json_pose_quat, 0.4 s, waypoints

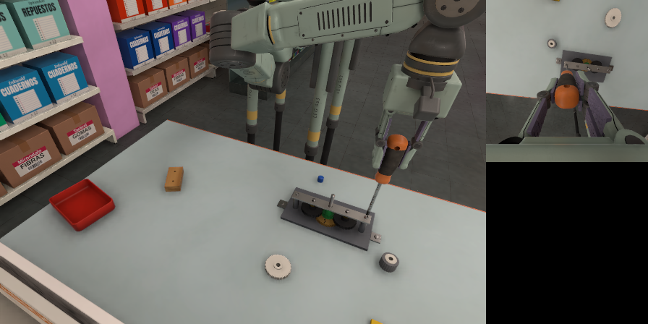R 533 427 218, 1 0 -100, 26 -97 0, 30. Base. Camera 1002 440 520, -64 -45 -63, -57 82 0
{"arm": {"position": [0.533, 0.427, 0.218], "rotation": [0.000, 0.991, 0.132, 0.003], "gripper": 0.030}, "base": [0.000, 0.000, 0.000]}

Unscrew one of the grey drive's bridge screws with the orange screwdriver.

{"arm": {"position": [0.533, 0.427, 0.212], "rotation": [0.001, 0.993, -0.122, 0.005], "gripper": 0.000}}
